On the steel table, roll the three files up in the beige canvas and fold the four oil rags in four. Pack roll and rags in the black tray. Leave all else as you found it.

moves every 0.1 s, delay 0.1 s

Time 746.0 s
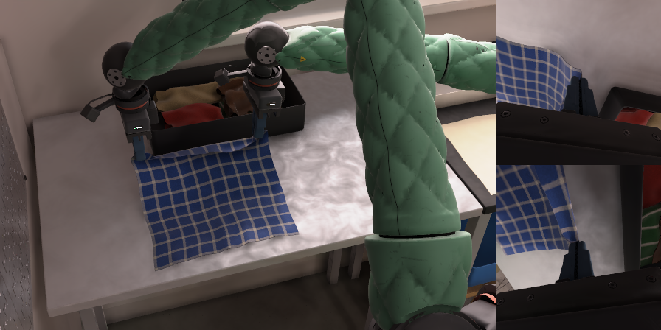C542 R506714511494600499472499596002e635666495 L445714493500600500471500596002e544588453

R507492481502499495500 L507490480501501500500
R507494478502497496500 L507492478501504501500e496493492
R507496479502495497500 L507496478501506501500
R507499480503493499500 L508500478502507501500
R507501481503491501500 L508502478503508500500
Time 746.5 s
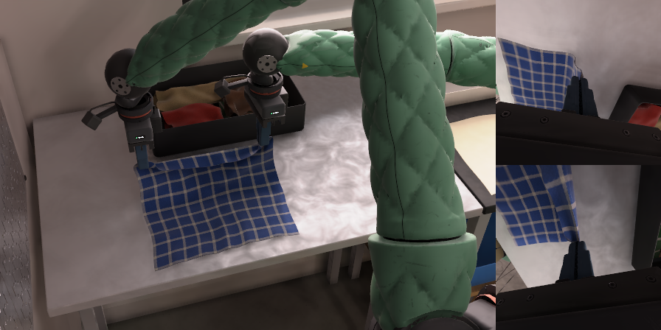C542 R509712501499600503465497593002e636662495 L448712482499600502479498598002e545580444

R507503482503490501500 L507502479503510500500
R507505481503490502500 L507503479504511501500
R507506480504490502500 L507505479505511501500
R507508481505489503500 L507507480506510500500
R506509482505489503500 L506509481506510500500e473494482
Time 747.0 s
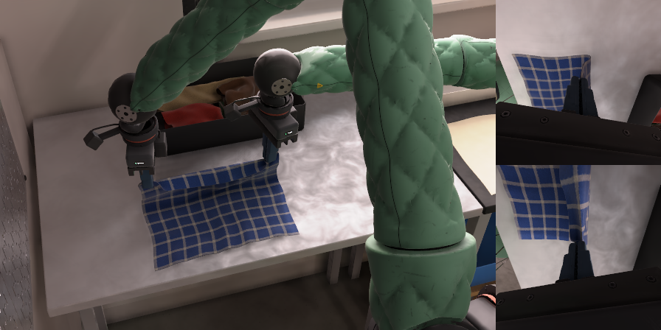C542 R512715491494599510448488584002e641663496 L452715472500599511498489599002e536571430

R506510483505490504500 L506510482506511500500e476498487
R506512483505490504500 L506511483507511500500e476500489
R507512483505489504500 L507511483507510500500e474500489
R506511483505490504500 L506512483507509499500e472501489
R506512483505490505500 L506512483507510499500e469503489
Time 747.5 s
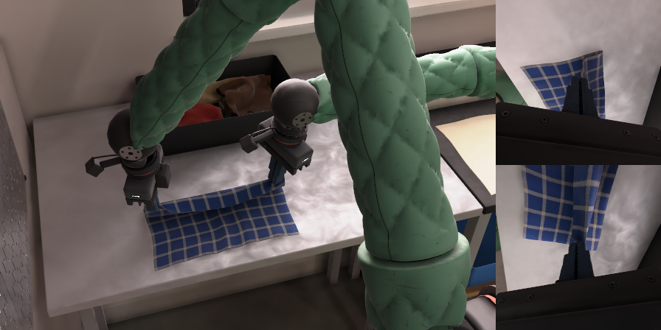C542 R514722483485597517434477572002e646665498 L454722463504597522516477596002e525568419

R505513483505490505500 L506513483507510498500e468505488
R505512484504491505500 L506512484507509498500e467506488
R506513484504491506500 L506513483507509498500e465507487
R507512483505490507500 L506511483508510498500e465508486
R507511482505489507500 L507511482508511497500e466510487
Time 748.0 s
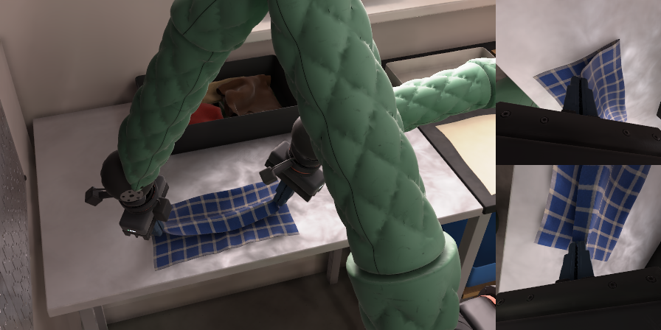C542 R517730474471593522426464556002e653670500 L457730454513593534531464588002e508568408

R506510482505490507500 L507510482508510497500e469511491
R505510484504492506500 L506509484507508497500e475512498
R505508486503494505500 L505508487506506498500e481512505
R504506490502495504500 L504506490504504498500e487511510
R504503493501497503500 L503503492503503499500e490509510
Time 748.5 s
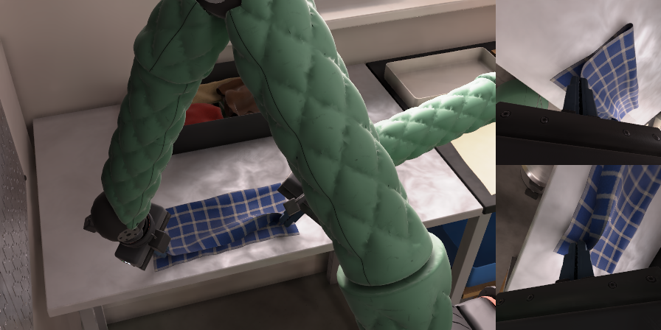C542 R519735467459588523423453543002e658674502 L459735447522588542540453578002e498572404

R502501495 L502501495
hold
R501499498501500500500
L501498499
hold
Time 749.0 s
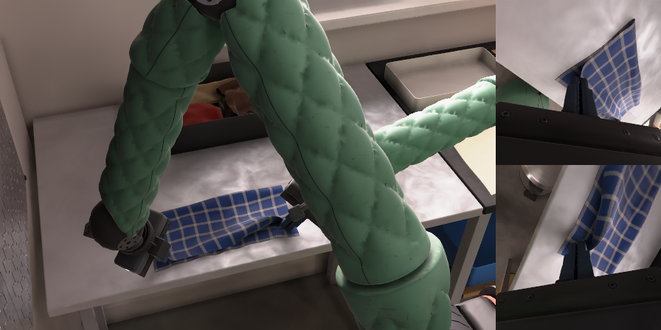C542 R519736466458587524423451542002e658675502 L459736446523588543541452577002e497572404

hold
R501498500500500500516 L501498499500500500516
hold
hold
hold
hold
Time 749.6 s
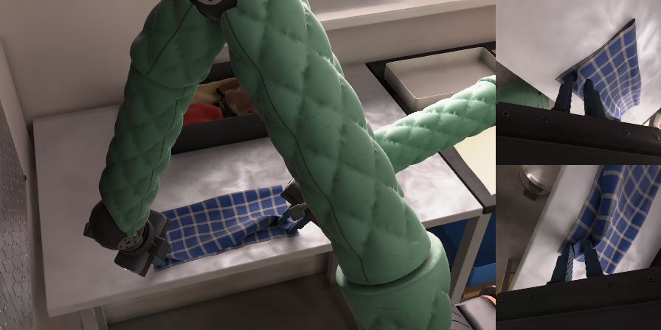C542 R519736466458588524423452542018e658675502 L459736446523588543541452577018e498572404

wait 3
R505499497 L499498496e499506512
R508499495 L498498493e502506517
R510498494 L497498492e504507520
R510498494 L497498491499500500500e504507521
R510499494 L497498491e503507520
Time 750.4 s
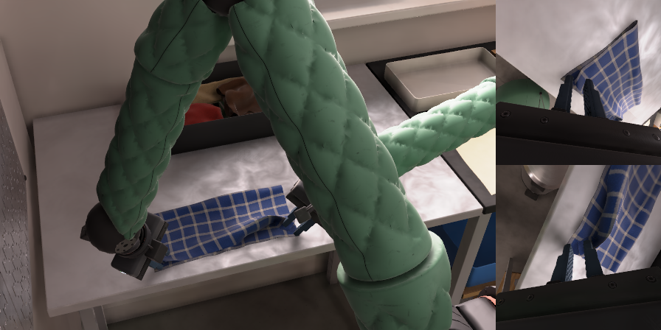C542 R523736464458587524423452542018e660675502 L458736443523588542541452578018e500573409

R510499494 L497498492e503507519
R510499494 L497498492500500501500e503508520
R509497495 L498497492499500501500e505507520
R509492495499500499500 L499490494497500502500e515503522
R509486496498499496500 L500483496494501503500e529500525
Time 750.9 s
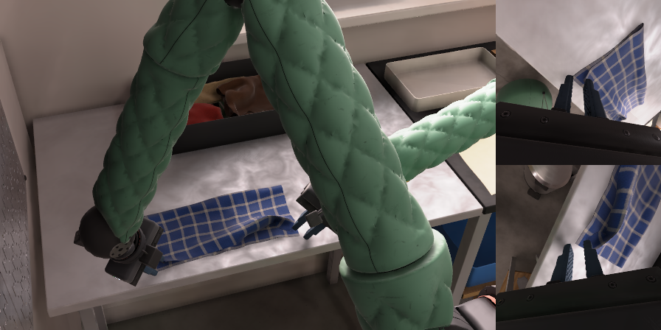C542 R527735462458588523423452542018e663674502 L456734439522589540542455579018e506574417

R510479496497496493500 L501476500491503505500
R509475496496493490500 L503473504489505507500
R506476497496490489500 L505478508490507507500
R502481497496489490500 L505485511491508506500
R499489498498492493500 L504490514491510506500
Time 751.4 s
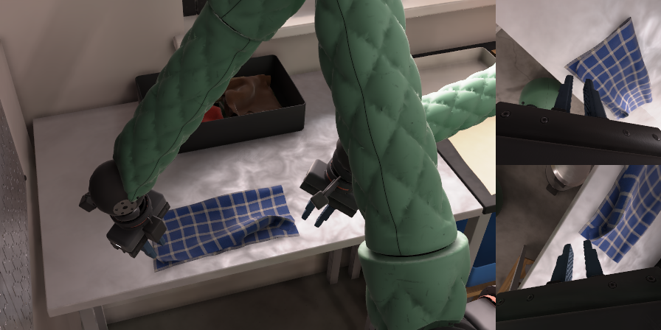C542 R531724460471595512411468533018e662665501 L458724442514596522554473580018e531573431

R499495499499496496500 L506491517491513506500
L509491519491514506500
R502497499500499500500 L509490518491513507500
R500494499500495497500 L508490516493512506500
R498491498499490493500 L507492515494511504500
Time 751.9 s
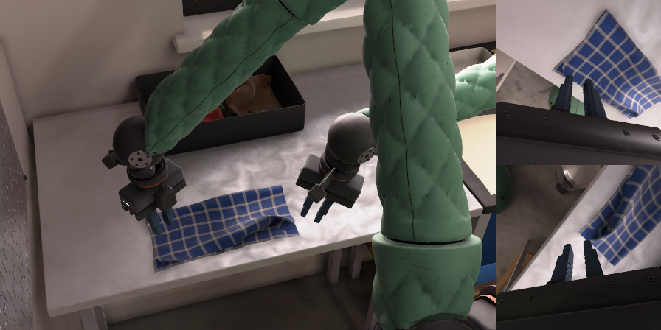C542 R530723460475596509408473527018e660663501 L461719452506600504573493568018e552579444

R494490498499486492500 L506494514495510503500
R492490498499484492500 L507496515495510503500
R492491499500484493500 L509496516497510502500
R492493498501484494500 L512496518498510501500
R492495498502485495500 L515497522498513500500
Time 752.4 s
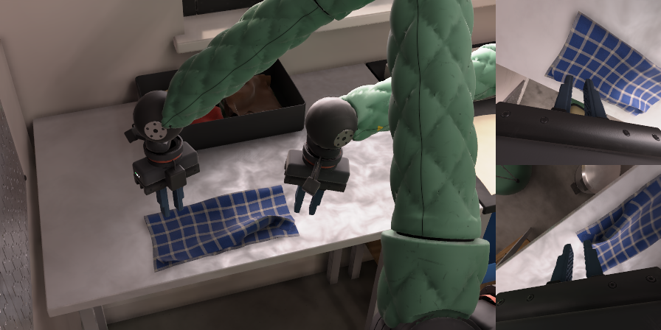C542 R526719460487599503401487500018e652660499 L465718462502600496585501553018e562583449

R492497499503488497500 L517498526499515499500
R493497499502490498500 L517498527499514499500
R494497498502492498500 L515498523499512499500
R496498498501494499500 L511498516500509499500
R497498498501495499500 L508498512500507499500
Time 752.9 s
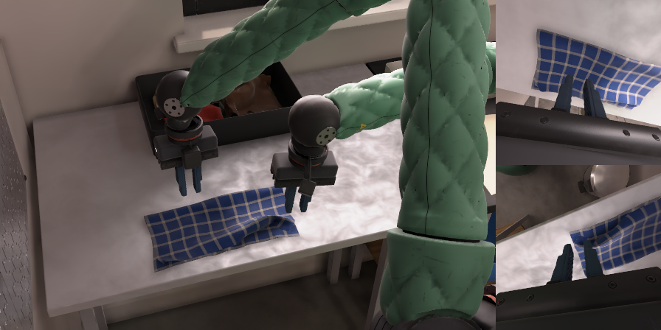C542 R522718460491599505402492482018e646659497 L473718474502600493595500532018e568585450

L505498505
hold
L501498499
hold
R502499500500501500500 L501498499501500500526
R506497504500504500500 L502499498
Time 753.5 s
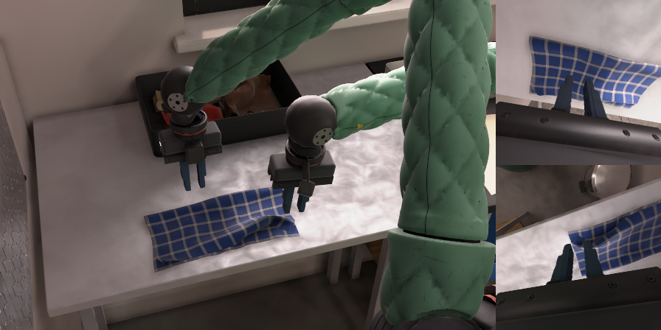C542 R522718460492600505402493481018e645659497 L474718476502600493596500529018e569584450

R511495509499508500500 L504500497
R517494515499513500500 L505501497
R522493518498516500500 L506501497501500501500e497503504
R523492520498517500500 L506502497e497502503
R523492520498517499500 L507502496
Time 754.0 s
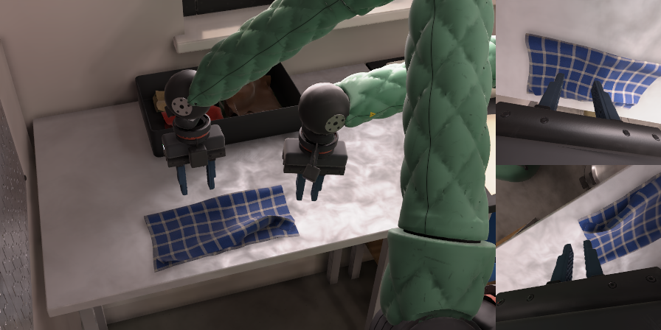C542 R531715468493600504400492504018e655657499 L476719475502600494596500529044e569583448

R523493520498517499500 L506502496
R523492520498517499500 L507502496501501500500
R523492521499518499500 L511505494502501501500
R522492521499518500500 L515509492503500501500
R521492523499518500500 L517513491503500501500
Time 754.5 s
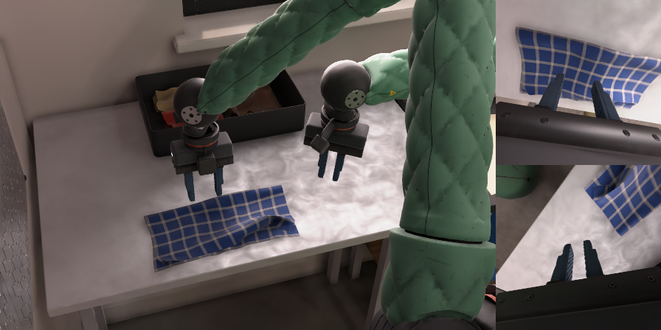C542 R542712480495600503407494537018e669655500 L480723472501600497596500528044e570582446

R519493525499517499500 L515514492
R516494526499517499500 L509509494501500500500
R515494526499517499500 L503502497
R516493528499518499500
R516493526499517499500
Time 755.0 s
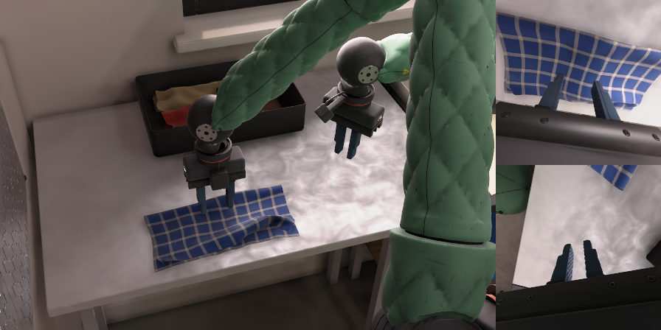C542 R551709494497600502424497565018e678654500 L484727470501600499596500528044e569581446

R516493527499517499500e512499500
R516494527499517499500e511497499 L502499499
R515494527499518499500e510500500 L505507497501500501500
R513495526499518499500e508501500 L508514495502500501500
R511496527500518500500e506501500 L507515495
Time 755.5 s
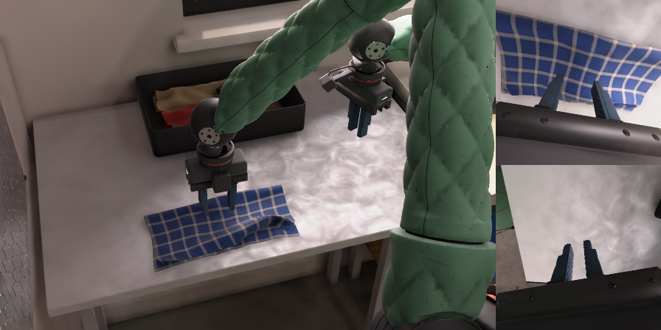C542 R559707509500600500449500586018e685651500 L486730469500600500596500528044e568581446

R509498527501517500500e503504501 L504512496
R508498527500517500500e501504501 L503507499
R507499525500517500500e500504501 L502505500
R507499523501515500500 L501503499
R506498520501513500500 L500501499
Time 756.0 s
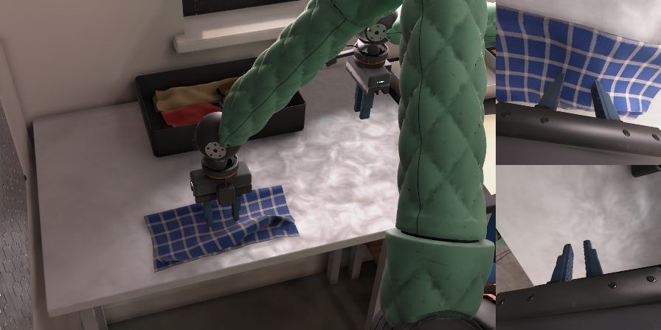C542 R562707523500600500477500597018e687651499 L487736469500600500596500528044e564582447

R505498514500510500500 L501501499
R504498510500507500500 L501501499
R502498504500504500500
R501498501
hold
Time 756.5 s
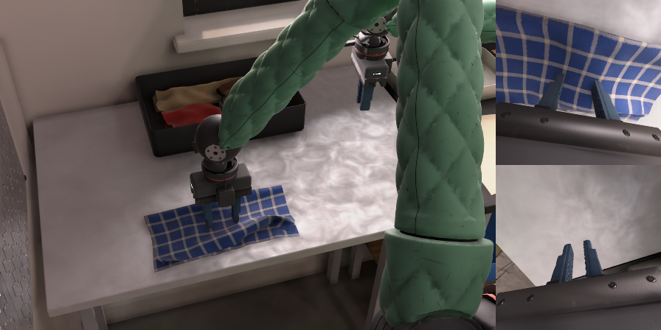C542 R564706528500600500489500599018e687651499 L487736469500600500596500528044e564582447

hold
L501502498
L501505498
hold
L501500499
hold
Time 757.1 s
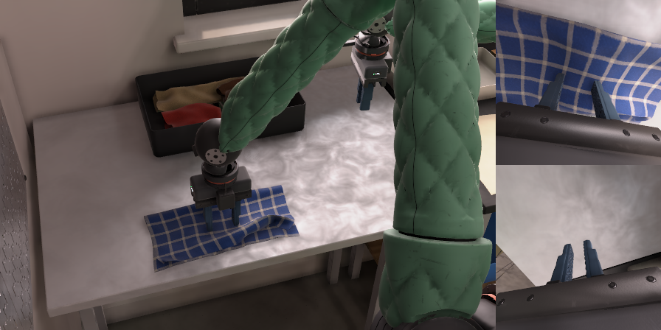C542 R564707529500600500489500599018e687651499 L487738468500600500596500528044e562583448

hold
hold
L501499499
L501501500
L501502500
L501502499
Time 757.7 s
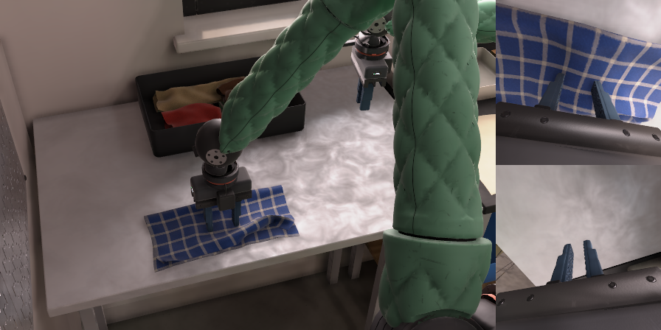C542 R564706528500600500489500599018e687651499 L487739469500600500596500528044e562583448

hold
L501501499
hold
hold
L501501499500500500493
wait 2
L501501499500500500493
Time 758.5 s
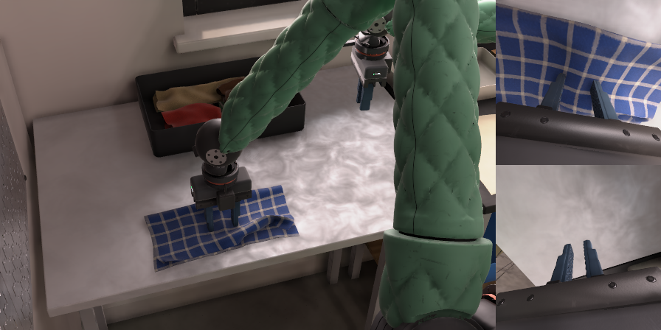C542 R564706528500600500489500599018e687651499 L487739469500600500596500528037e562583448

L501501499500500500493
L501501499500500500493
L501501499500500500493
L501501499500500500493
L501501499500500500493
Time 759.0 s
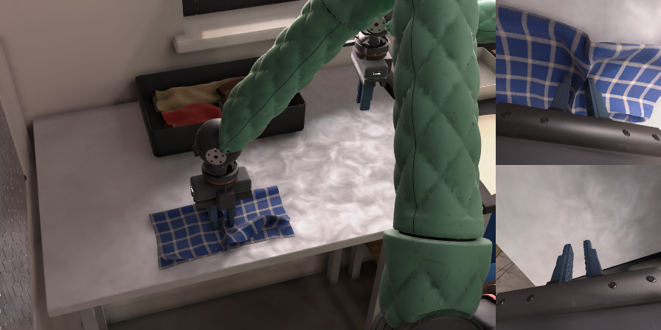C542 R564706528500600500489500599018e687651499 L487739469500600500596500528020e562583449

L501501499500500500493
L501501499500500500493
L501501498500500500495
L501501498500500500497
L501501499500500500497
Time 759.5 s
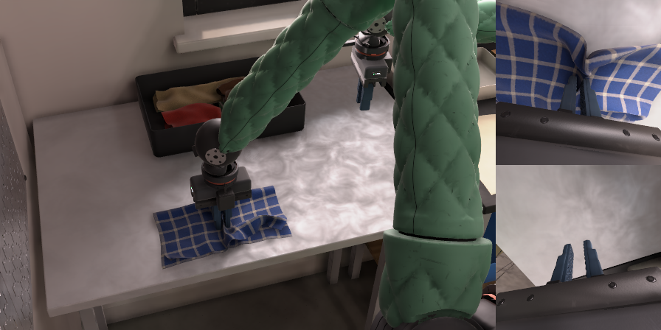C542 R564706528500600500489500599018e687651499 L487739469500600500596500528006e562583448

hold
L501501499500500500497
hold
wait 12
L501495499
L501487499
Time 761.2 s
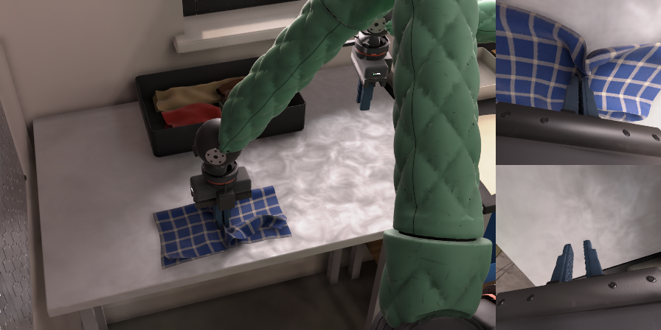C542 R564706528500600500489500599018e687651499 L487738469500600500596500528003e562583448

L501478499
L501471499
L501469500
L500469502
L498471503
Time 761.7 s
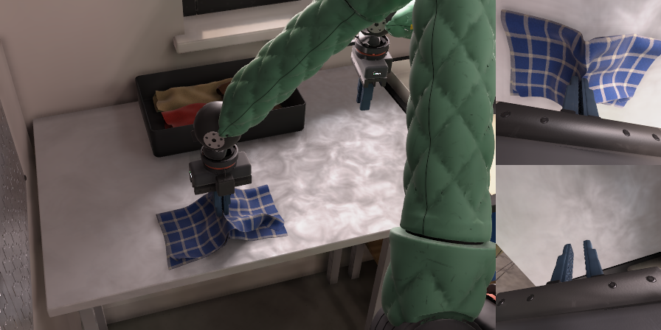C542 R564706528500600500489500599018e687651499 L487726469500600500596500528003e572579443

L497472504
L496471506
L496470507
L496472506e504498496
L495473507500500501500e499496495
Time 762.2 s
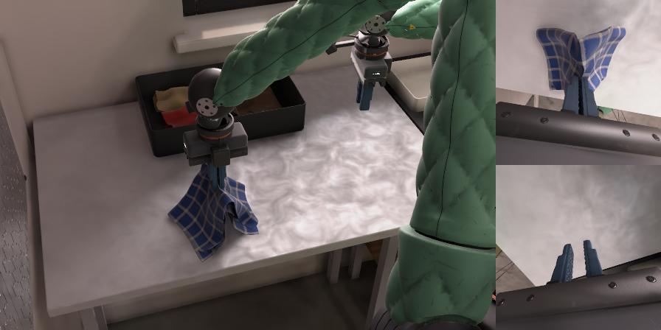C542 R564706528500600500489500599018e687651499 L485711472500600500596500528003e578576438

L493473510e496496496
L491475512500500501500e496500501
L489476514499500501500e498505507
L489478515499500502500
L489478516500500502500
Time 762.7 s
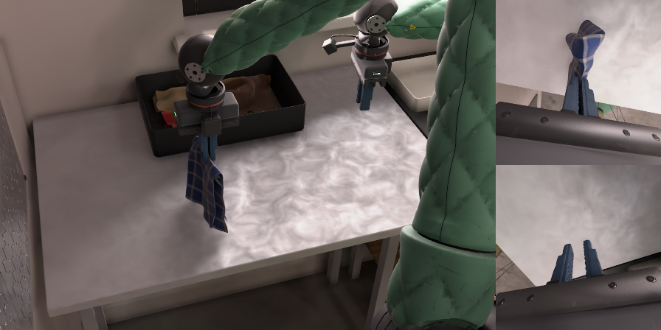C542 R564706528500600500489500599018e687651499 L480698479498600499596502528003e578574435

L489479515500500502500
L489481513500500502500
L491484512
L493487509500500501500
L496490505
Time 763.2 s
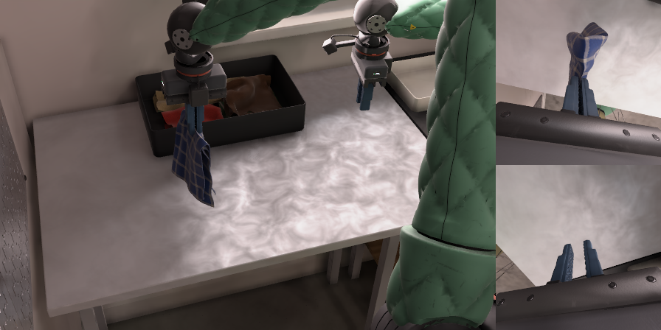C542 R564706528500600500489500599018e687651499 L474689487496600499596505529003e578576437

L499494502
hold
L501498499
hold
hold
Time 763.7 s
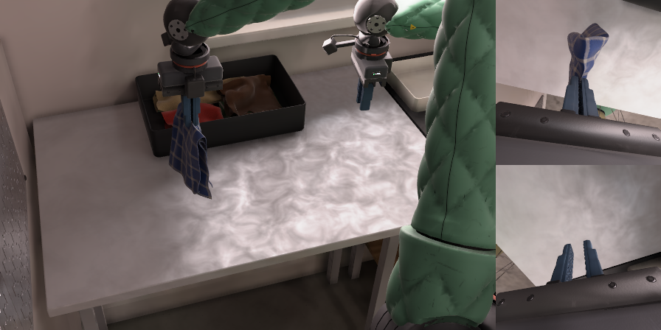C542 R564706528500600500489500599018e687651499 L473688488495600499596505529003e577576437

hold
hold
hold
hold
hold
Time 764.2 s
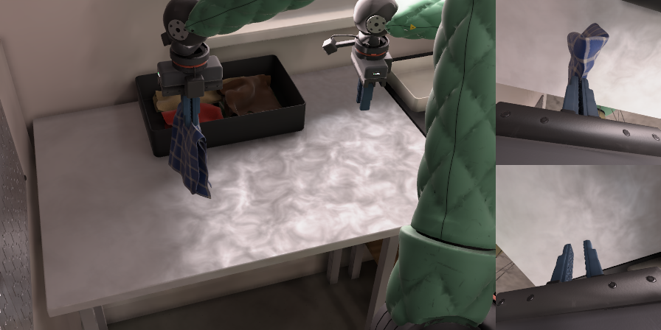C542 R564706528500600500489500599018e687651499 L473688488495600499596505529003e577576437

hold
hold
hold
hold
hold
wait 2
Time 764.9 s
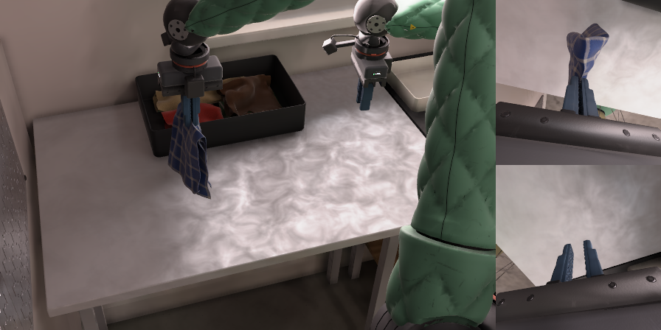C542 R564706528500600500489500599018e687651499 L473688488495600499596505529003e577576437

hold
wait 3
L499497506500500501500
L497495515
L494493523501501501500
L492491529501501502500
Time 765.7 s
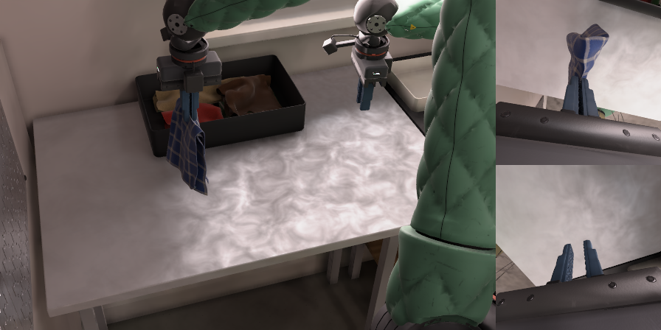C542 R564706528500600500489500599018e687651499 L471686494494600499596506528003e577578440

L491490531501501502500e488513519
L492490531
L491490531501501501500
L491491531502501502500
L492492531
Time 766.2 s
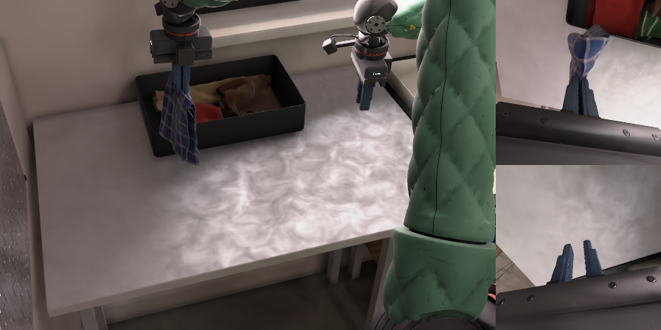C542 R564706528500600500489500599018e687651499 L466682511492600500596508527003e572582447

L492494532501501502500
L492496532501501502500
L492497532501501502500e484520522
L491497532501501502500e483521522
L491498531501501503500e483523522
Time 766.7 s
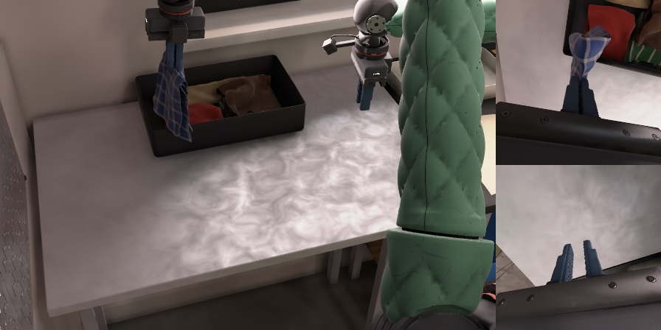C542 R564706529500600500489500599018e687651499 L461681529489599501596511526003e566589455

L492499531e483524522
L493499531501500502500e483525523
L493502531501500502500e482527524
L492507528501501503500e483528523
L494513518501501503500
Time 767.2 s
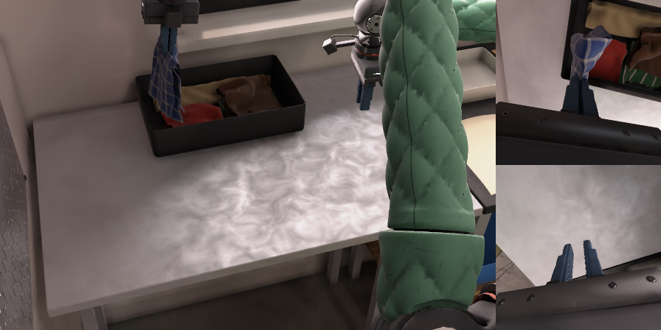C542 R564707529500600500489500599018e687651499 L456683546485599502596514525003e559599463

L497517508500501503500
L499515501500500503500
L500511499
L501505498
hold
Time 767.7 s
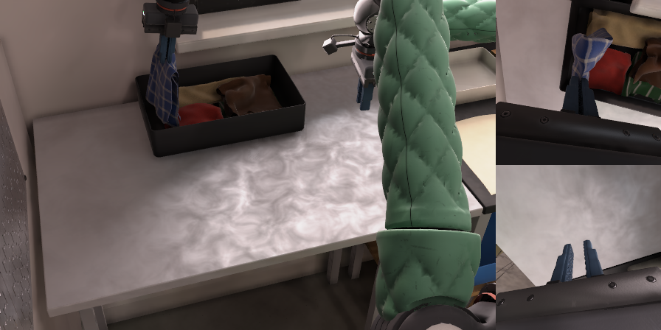C542 R564706528500600500489500599018e687650499 L455691549481598502595518525003e559603467

hold
hold
hold
hold
hold
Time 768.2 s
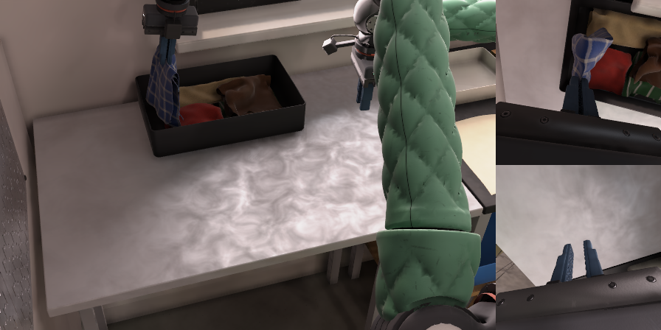C542 R564706528500600500489500599018e687650499 L455691548481598502595518525003e559603467

hold
L501497499
hold
hold
hold
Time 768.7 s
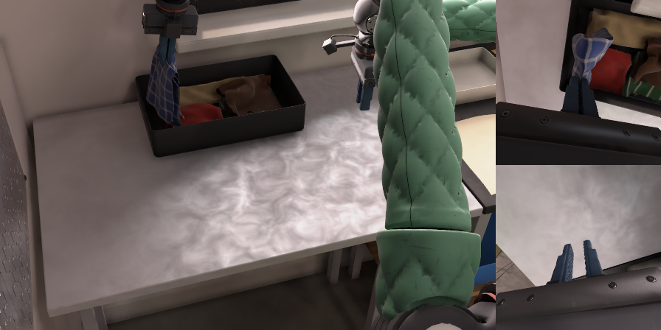C542 R564706528500600500489500599018e687650499 L454691549481598502595518525003e559603467

hold
hold
hold
hold
hold
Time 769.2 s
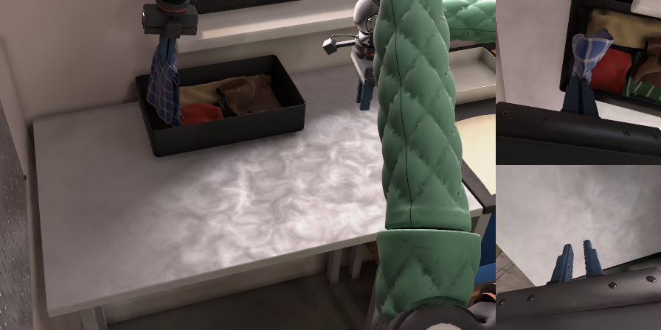C542 R564706528500600500489500599018e687650499 L454691549481598502595518525003e559603467

hold
hold
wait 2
L498499497499500502500
L493501496499500503500
L488503495499500504500
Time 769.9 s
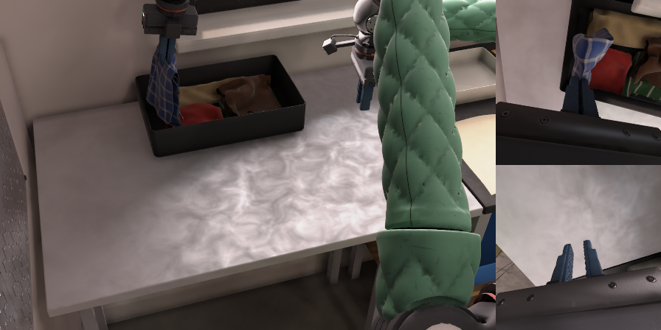C542 R564706528500600500489500599018e687650499 L454691548480598501595519525003e560604468

L485505494499500504500
L485507494499500505500
L487509495499500506500
L493511497499501506500
L500513498498501505500
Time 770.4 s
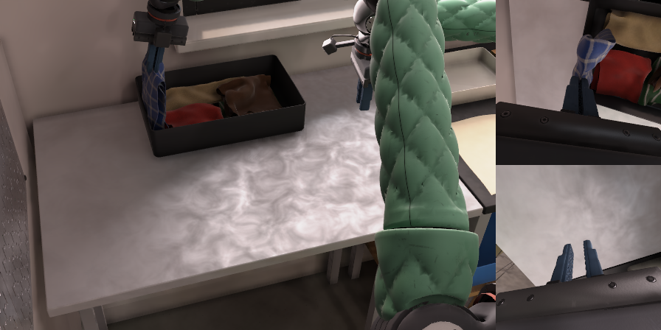C542 R564707528500600500489500599018e687650499 L446696546472596499593527524003e560608471

L507512500498500504500
L512509502499499504500
L515506503499500503500e509515509
L517505503499500503500
L515506503
